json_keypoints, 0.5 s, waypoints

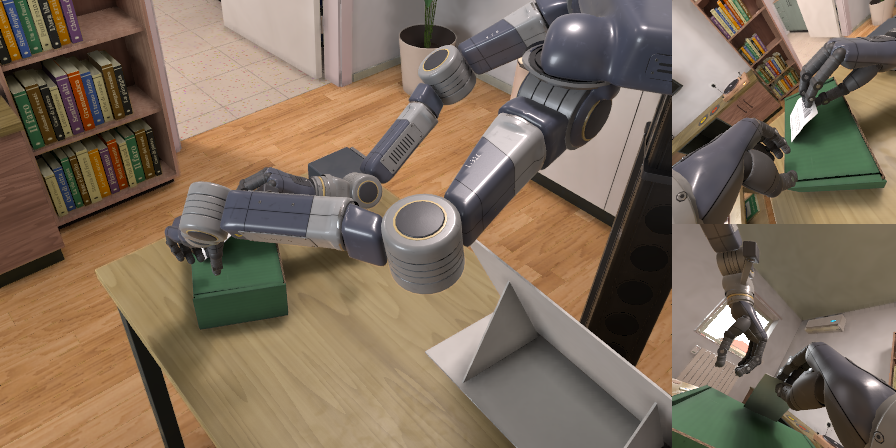R 573 276 150, 65 64 -41, 34 23 91, 0, tips 15 44 123, 21 55 125, 4 56 125, -12 54 121, -28 53 109. L 576 388 140, 0 -6 -100, -80 60 -4, 26, tips 15 -26 125, 21 -67 125, 4 -68 125, -12 -68 122, -28 -70 109. Base. Camera 78 1048 903, 29 -70 -65, -93 -37 -1
{"right": {"points": [494.9, 199.1, 199.0, 569.9, 273.2, 140.9, 576.8, 277.8, 159.1], "thumb": [15.3, 44.1, 123.0], "index": [21.3, 54.7, 124.8], "middle": [3.7, 55.7, 124.7], "ring": [-12.5, 54.5, 120.8], "little": [-27.7, 53.0, 109.2]}, "left": {"points": [576.0, 396.0, 259.5, 557.4, 402.2, 138.9, 594.3, 374.5, 140.6], "thumb": [15.3, -26.3, 124.8], "index": [21.0, -67.4, 125.3], "middle": [4.0, -67.5, 125.4], "ring": [-12.4, -68.1, 121.9], "little": [-27.5, -70.3, 109.2]}, "base": [0.0, 0.0, 0.000]}

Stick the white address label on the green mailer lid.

{"right": {"points": [479.5, 188.5, 157.8, 554.4, 262.6, 99.6, 561.3, 267.2, 117.8], "thumb": [16.3, 53.9, 119.2], "index": [20.4, 48.9, 123.1], "middle": [3.9, 52.3, 123.1], "ring": [-12.5, 54.3, 120.6]}, "left": {"points": [616.5, 333.6, 239.1, 597.6, 339.4, 118.5, 634.6, 312.0, 120.2], "thumb": [15.4, -26.3, 124.8], "index": [21.0, -67.1, 125.4], "middle": [4.0, -67.1, 125.1], "ring": [-12.4, -68.0, 121.9], "little": [-27.6, -69.7, 109.2]}, "base": [0.0, -0.1, 0.000]}
